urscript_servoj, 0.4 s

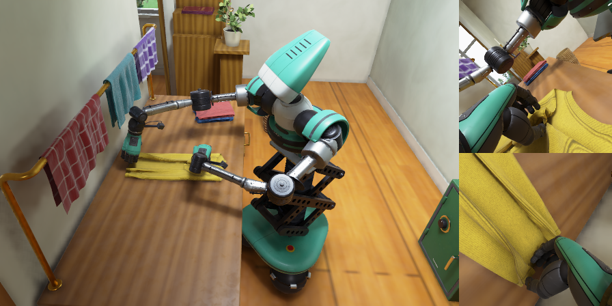R joints 96 33 -67 50 68 -82 -51, 708 -329 832, 0 -55 -83, 50 72 -48, 28, tips 15 25 124, 21 68 126, 4 68 125, -13 68 121, -28 70 109. L joints 83 16 -70 78 127 -74 -79, 445 -124 837, -23 -41 -88, 56 69 -47, 28, tips 15 -26 124, 21 -68 125, 4 -68 125, -13 -68 122, -28 -70 109. Torso joints 136. Base. Camera 994 914 1737, -44 -68 -59, -85 53 2
servoj([1.6841, 0.5732, -1.1675, 0.8757, 1.1793, -1.4264, -0.8878]) # right
rq_move(182) # right
set_thumb([0.015, 0.025, 0.124]) # right
set_index([0.021, 0.068, 0.126]) # right
set_middle([0.004, 0.068, 0.125]) # right
set_ring([-0.013, 0.068, 0.121]) # right
set_little([-0.028, 0.070, 0.109]) # right
servoj([1.4415, 0.2797, -1.2289, 1.3564, 2.2117, -1.2961, -1.3702]) # left
rq_move(181) # left
set_thumb([0.015, -0.026, 0.124]) # left
set_index([0.021, -0.068, 0.125]) # left
set_middle([0.004, -0.068, 0.125]) # left
set_ring([-0.013, -0.068, 0.122]) # left
set_little([-0.028, -0.070, 0.109]) # left
set_torso([0.136])
set_base([0.000, 0.000, 0.0000])

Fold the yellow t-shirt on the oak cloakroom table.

servoj([1.6868, 0.5687, -1.1674, 0.8718, 1.1783, -1.4278, -0.8875]) # right
set_middle([0.004, 0.069, 0.125]) # right
servoj([1.4413, 0.2867, -1.2256, 1.3597, 2.2129, -1.3011, -1.3709]) # left
set_thumb([0.015, -0.025, 0.124]) # left
set_ring([-0.013, -0.067, 0.122]) # left
set_little([-0.028, -0.069, 0.109]) # left
set_base([0.000, 0.000, 0.0003])
